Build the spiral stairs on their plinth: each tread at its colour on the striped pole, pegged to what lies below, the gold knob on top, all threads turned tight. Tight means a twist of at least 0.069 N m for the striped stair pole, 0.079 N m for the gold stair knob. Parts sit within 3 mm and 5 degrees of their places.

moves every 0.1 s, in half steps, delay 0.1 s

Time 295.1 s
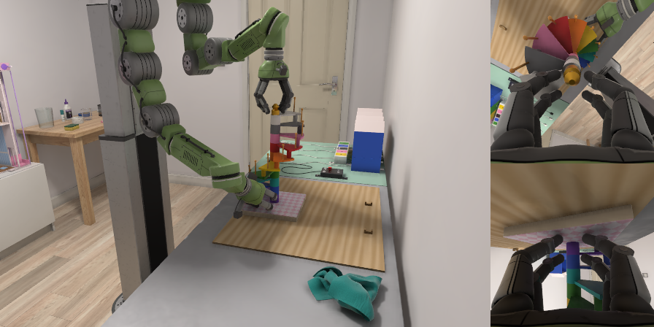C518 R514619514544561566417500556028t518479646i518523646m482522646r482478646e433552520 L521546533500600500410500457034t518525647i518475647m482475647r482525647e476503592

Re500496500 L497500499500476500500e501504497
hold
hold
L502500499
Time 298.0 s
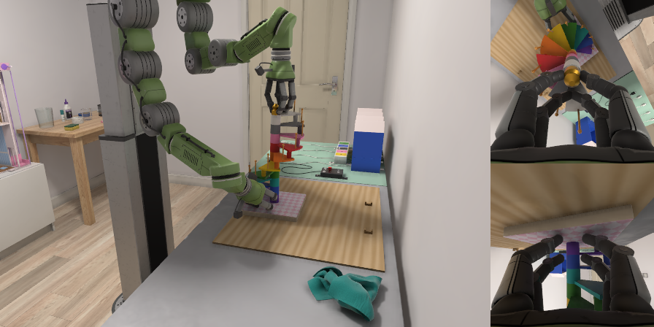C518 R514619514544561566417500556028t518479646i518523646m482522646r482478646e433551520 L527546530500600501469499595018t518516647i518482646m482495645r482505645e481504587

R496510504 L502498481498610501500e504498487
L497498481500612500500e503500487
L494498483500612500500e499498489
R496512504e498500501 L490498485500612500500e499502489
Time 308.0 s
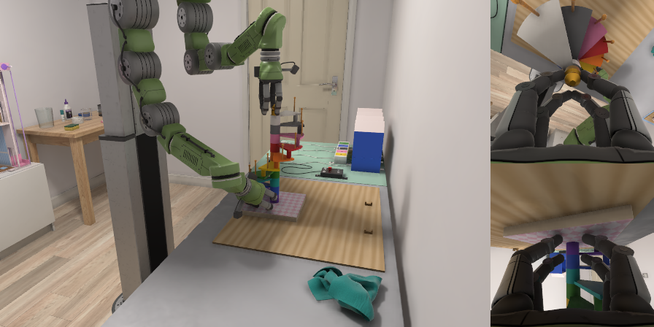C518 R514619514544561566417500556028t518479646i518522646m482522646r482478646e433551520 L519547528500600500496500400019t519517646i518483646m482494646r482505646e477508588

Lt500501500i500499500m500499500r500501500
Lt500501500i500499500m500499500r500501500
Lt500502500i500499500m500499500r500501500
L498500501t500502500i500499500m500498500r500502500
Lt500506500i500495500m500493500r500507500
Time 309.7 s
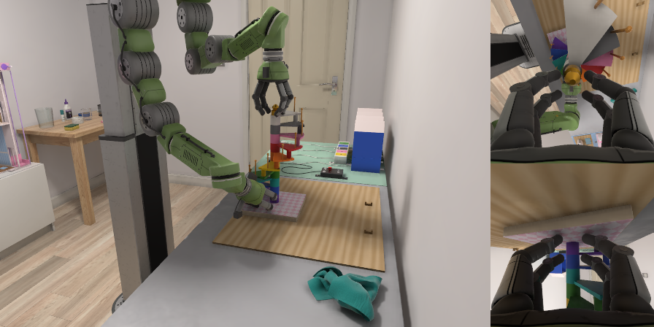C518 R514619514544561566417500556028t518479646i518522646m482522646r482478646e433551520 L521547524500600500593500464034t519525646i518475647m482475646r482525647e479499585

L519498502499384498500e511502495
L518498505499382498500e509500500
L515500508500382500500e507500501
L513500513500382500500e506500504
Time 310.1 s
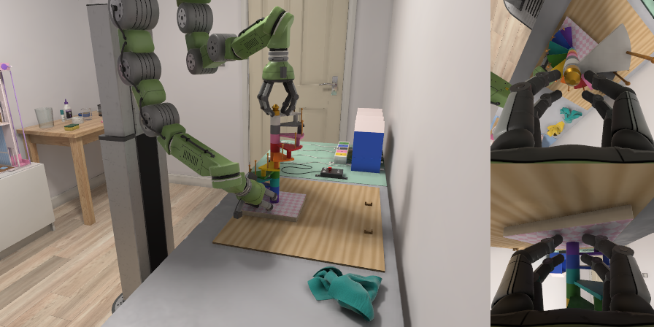C518 R514619514544561566417500556028t518479646i518522646m482522646r482478646e433551520 L525547524500600501587499549034t519525646i518475647m482475646r482525647e481499585

L512500516500382500500e503500510
L508498516499384498500e501502511
L504498518499384498500e497504513
L499502521500382500500e496502513
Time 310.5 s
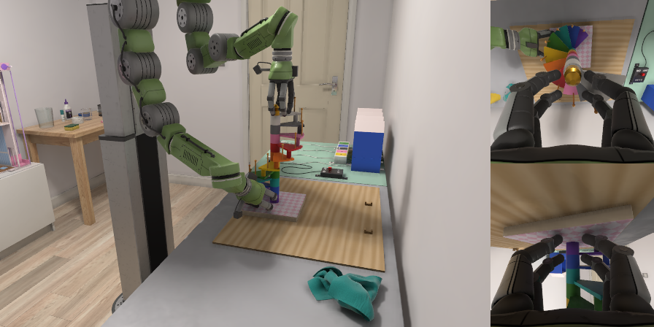C518 R514619514544561566417500556028t518479646i518522646m482522646r482478646e433551520 L528546527501600500518500598034t519525646i518475647m482475646r482525647e481500587

L495500518500382500500e496502513
L493500517500382500500e493506513
R496514504 L489500514500382500500e492508511
L486500512500382500500e490508512
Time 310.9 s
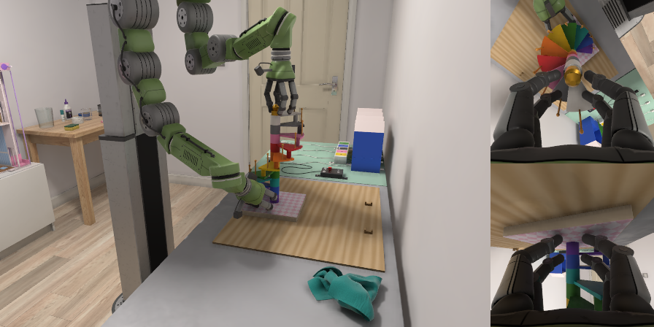C518 R514619514544561566417500556028t518479646i518522645m482522646r482478646e433551520 L526546531500600500435500576034t519525646i518475647m482475646r482525647e479501590

L485500510500384500500e487506511
R496512504e498500501 L483500506500384500500e490510507
Re498496501 L482500500500382500500e490510503
L483500497500390500500e492506502
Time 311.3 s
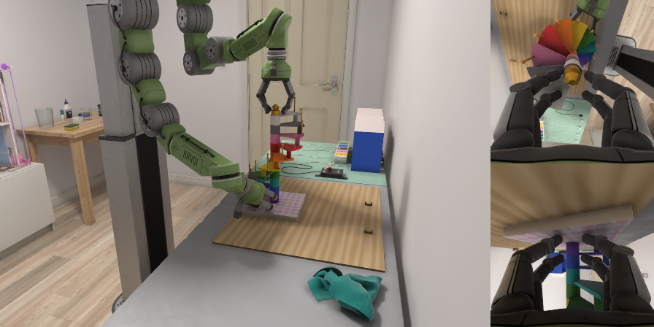C518 R514619514544561566417500556028t518479646i518522645m482522646r482478646e433551520 L523546533500600500400500498034t519525646i518475647m482475646r482525647e477503592

L489500496500432500500e496502500
L496502500500474500500e499502498
R496514504 L500500500
hold
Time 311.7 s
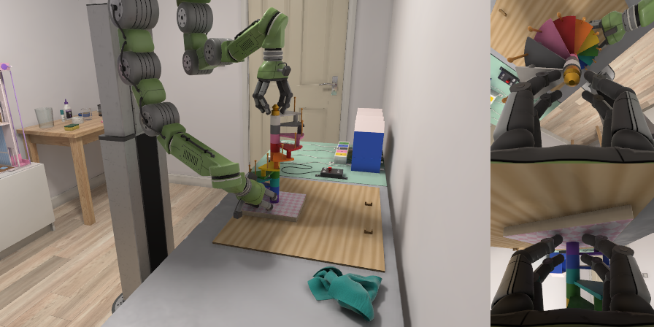C518 R514619514544561566417500556028t518479646i518522645m482522646r482478646e433551520 L521547532500600500410501457034t519525646i518475647m482475646r482525647e476503592

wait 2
L500498500t500498500i500503500m500502500r500497500
Lt500496500i500505500m500505500r500495500
Lt500496500i500505500
Lt500496500i500505500m500505500r500495500
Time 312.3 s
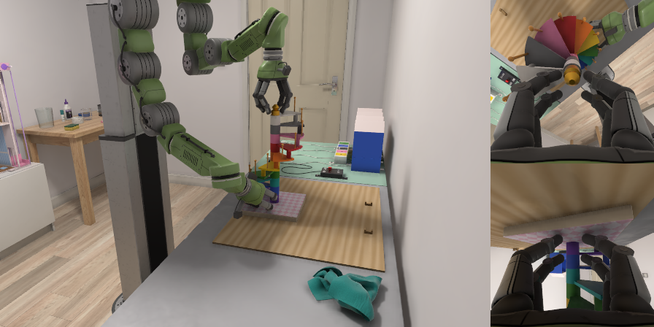C518 R514619514544561566417500556028t518479646i518523645m482522646r482478646e433551520 L521546532500600500409501458028t519522646i518478647m482478646r482522647e476503592

Lt500496500i500505500m500505500r500495500
Lt500496500i500501500m500505500r500495500
Lt500501500m500505500r500495500
Li500500499m500505500r500495500
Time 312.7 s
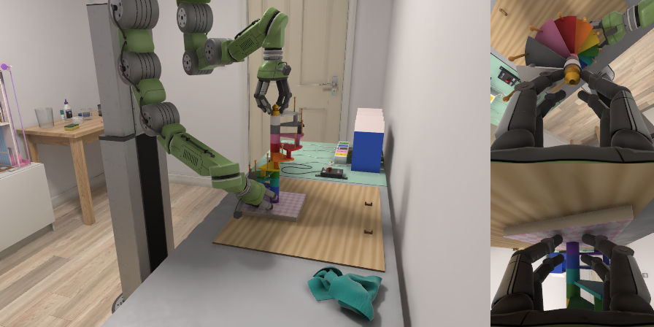C518 R514619514544561566417500556028t518479646i518522645m482522646r482478646e433551520 L521546532500600500409500458024t519519647i518480647m482484646r482516647e476503592

Lm500505500r500495500
Lm500505500r500495500
Lm500505500r500495500
Lm500505500r500495500
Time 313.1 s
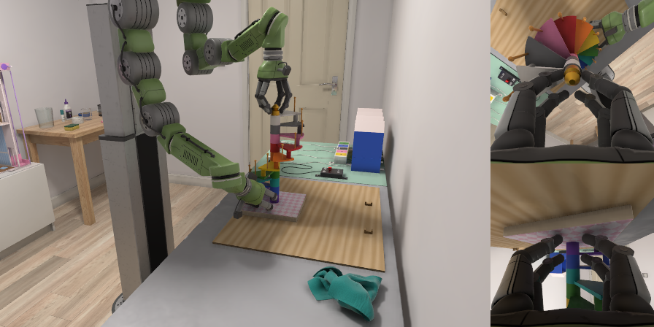C518 R514619514544561566417500556028t518479646i518523645m482522646r482478646e433551520 L521546532500600500409500458025t519521646i518479646m482489647r482511647e476503592

Lm500505500r500495500
Lm500501500r500499500
Lt500492497i500512496m500511494r500489494
Lt500484494i500523490m500521487r500478487
Lt500479491i500530486m500528482r500472482
hold
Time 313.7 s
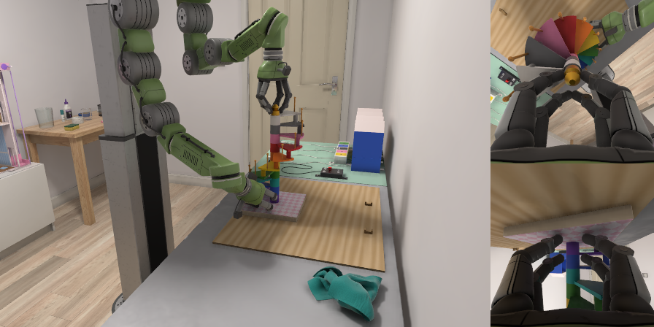C518 R514619514544561566417500556028t518479646i518523645m482522646r482478646e433551520 L521546532500600500409500458020t519518646i518482645m482495645r482505645e476503592

Li500529486
Lt499487495i500521492m500519490r500480490
R496512504 Lt499492498i500513496m500511495r500488495
hold
L500500500
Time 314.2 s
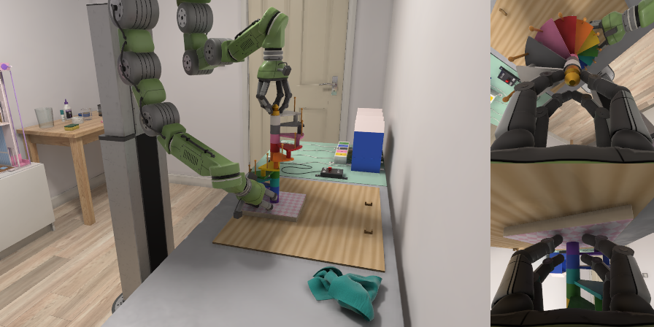C518 R514619514544561566417500556028t518479646i518523646m482522646r482478646e433551520 L521546532500600500409500458021t518518646i518481646m482494645r482505646e476503592

L500500500500508500500
L505500502500548500500
L514500502500592500500
L518500500500612500500
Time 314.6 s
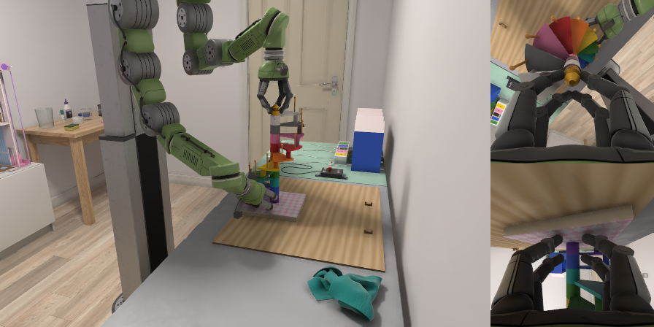C518 R514619514544561566417500556028t518479646i518522645m482522646r482478646e433551520 L523546533500600500400500491021t518518646i518481646m482494645r482506646e478504591

Re496502502 L497500499500486500500t500491496i500516494m500513494r500486493e498498501
hold
Lt501489496m500514493r500485493
hold
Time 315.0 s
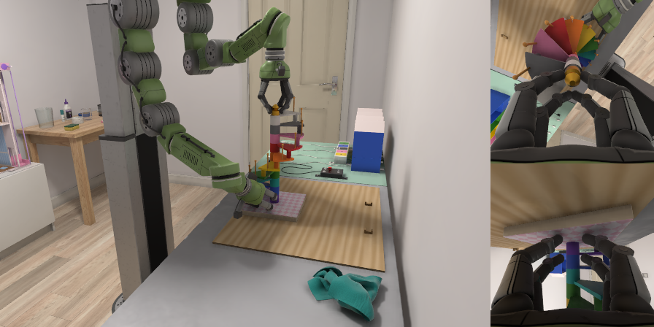C518 R514619514544561566417500556028t518479646i518522645m482522646r482478646e433551520 L522546533500600500401500485020t518518646i518482646m482494645r482505646e477504591

hold
Lt500492497i499513496m500512495r500488495
Lt500497499i500505499m500505498r500495498
Lt500501500i500499500m500499500r500501500
Lt500501500i500499500
Lt500502500i500499500m500498500r500502500
Lt500502500i500498500m500498500r500502500
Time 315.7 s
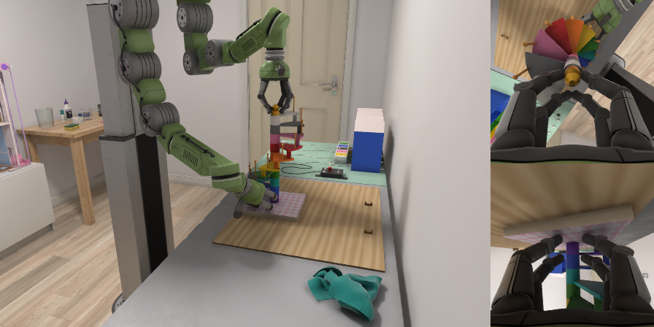C518 R514619514544561566417500556028t518479646i518522645m482522646r482478646e433551520 L522546532500600500401500485025t519520646i518479647m482492646r482508646e477504591

Lt500505500i500495500m500494500r500506500
Lt500507500i500492500m500485500r500515500
Lt500505500i500494500m500485500r500516500
Lt500501500i500498500m500489501
Li500502500m500494501
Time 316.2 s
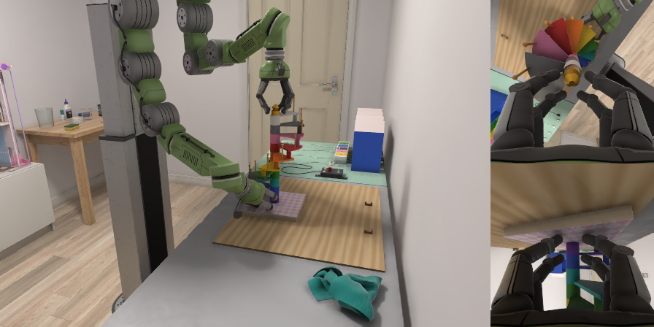C518 R514619514544561566417500556028t518479646i518522645m482522646r482478646e433551520 L522546532500600500401500485038t519527646i518472647m482479646r482521646e477504591

hold
Lt500499500
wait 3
L499500503t500498500i500503500m500503500r500498500
Lt500495500i500505500m500506500r500496500
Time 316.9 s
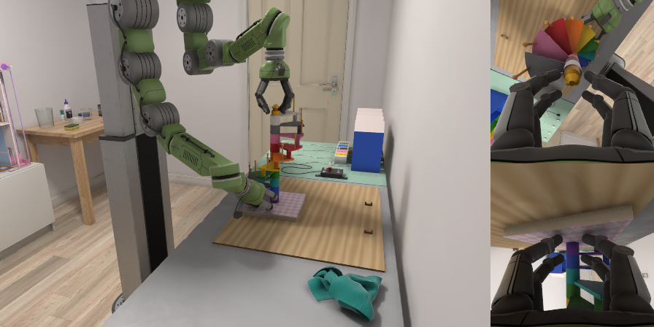C518 R514619514544561566417500556028t518479646i518522645m482522646r482478646e433551520 L522546533500600500401500485033t519525646i518475647m482476647r482525646e477504591

Li500505500r500496500
Lt500495500i500505500m500506500r500496500
Lt500495500i500505500m500506500r500496500
Lt500495500i500501500m500506500r500496500
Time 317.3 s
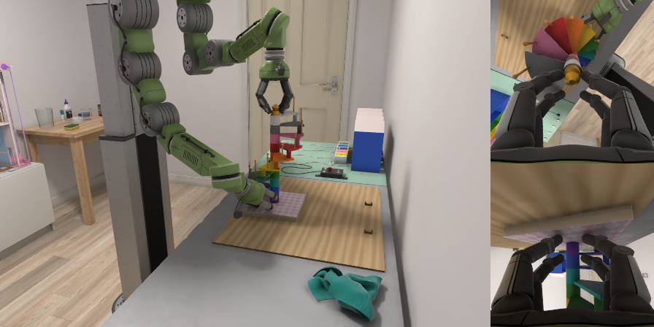C518 R514619514544561566417500556028t518479646i518522645m482522646r482478646e433551520 L522546533500600500401500485023t519519647i518480647m482483647r482520646e477504591

Lt500501500m500506500r500496500
Li500500499m500506499r500496500
Lm500506499r500496500
Lm500506500r500496500
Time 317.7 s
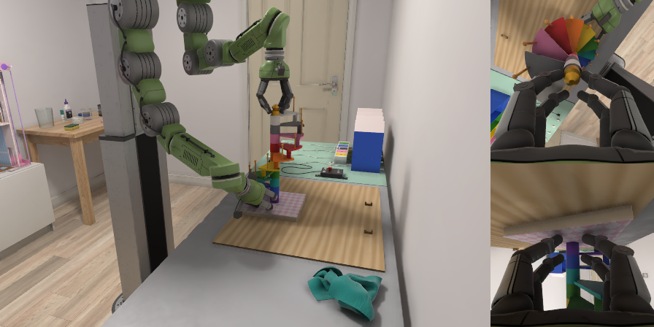C518 R514619514544561566417500556028t518479646i518522645m482522646r482478646e433551520 L522546533500600500401500485025t519520647i518479647m482490646r482515646e477504591

Lr500496500
Lm500504500r500496500
Lm500503500r500496500
Lr500495500
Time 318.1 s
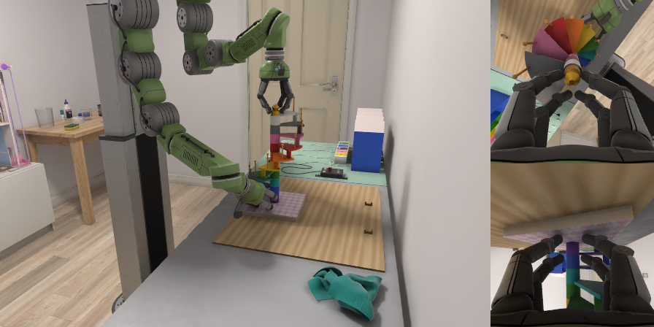C518 R514619514544561566417500556028t518479646i518522645m482522646r482478646e433551520 L522546533500600500401500485025t519520647i518479646m482494647r482511646e477504591

Lr500495500
Lm500501500r500495500
Lt500496499i500505499m500506497r500495498
Lt500487495i500518494m500519490r500483491
Lt500479491i500529487m500530481r500472483
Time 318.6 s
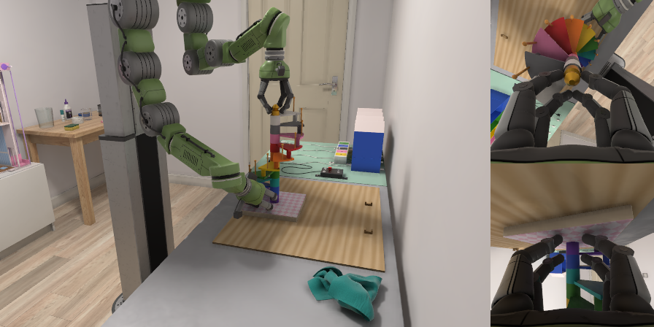C518 R514619514544561566417500556028t518479646i518522645m482522646r482478646e433551520 L522546533500600500401500485023t519519646i518480646m482495647r482507647e477504591

L500500500t500477489i500532483m500533478r500469479
Li500532483
Li500532484r500469480
Lt500480491i500528487m500529482r500472483
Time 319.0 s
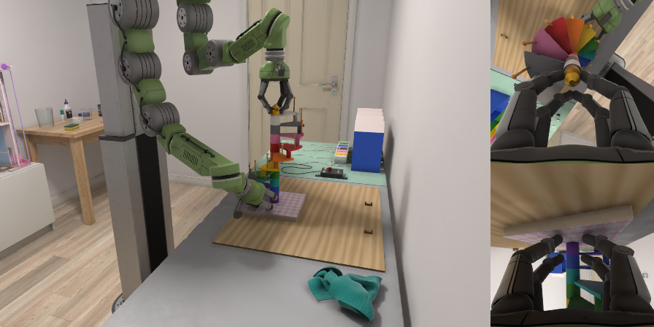C518 R514619514544561566417500556028t518479646i518522645m482522646r482478646e433551520 L522547533500600500401500485019t519517646i518482646m482497646r482506646e477504591

Lt500487495i500519493m500520489r500481490
Lt500491497i500514495m500516492r500486493
hold
Lr500485493
L500500500500506500500
L504500500500534500500
L509498500500566500500
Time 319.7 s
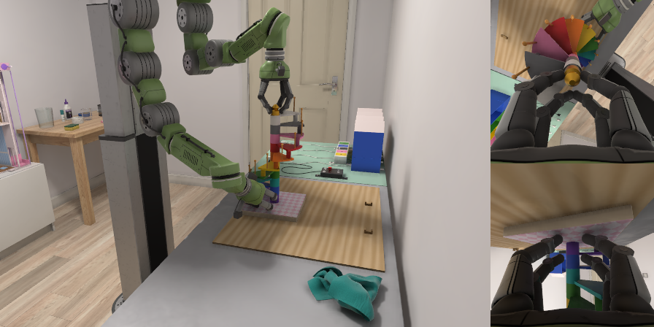C518 R514619514544561566417500556028t518479646i518522645m482522646r482478646e433551520 L523546533500600500400501490020t519518646i518482646m482497646r482507646e478505591

L513500498500580500500
L512500496500576500500e507498496
L506498499500548500500t500487495i500518493m500519490r500481491e504492498
L502500499500518500500t500485493i500521491m500522487r500478488
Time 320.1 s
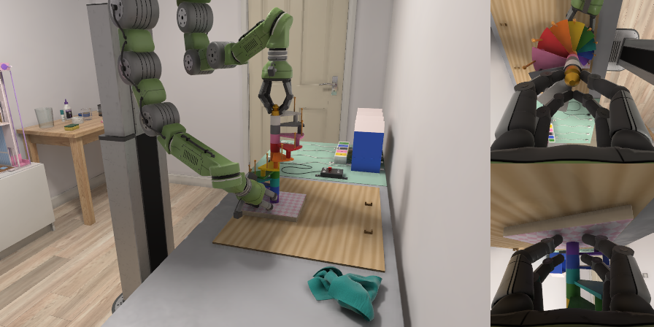C518 R514619514544561566417500556028t518479646i518523646m482522646r482478646e433550520 L525546532500600500410500543020t519518646i518481646m482497646r482507646e479505590

R496514504 Lt500484494i500522491m500523487
Lt500484493i500523490m500524486r500477487
hold
R496512506 L500498500
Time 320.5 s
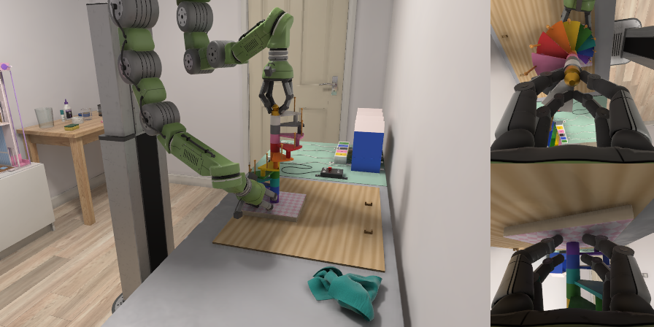C518 R514619514544561566417500556028t518479646i518523645m482522646r482478646e433550520 L525547532501600500411500546019t519517646i518482646m482497646r482507646e479505590

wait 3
L498498501
hold
hold
Lt500490496i500515495m500515492r500485493
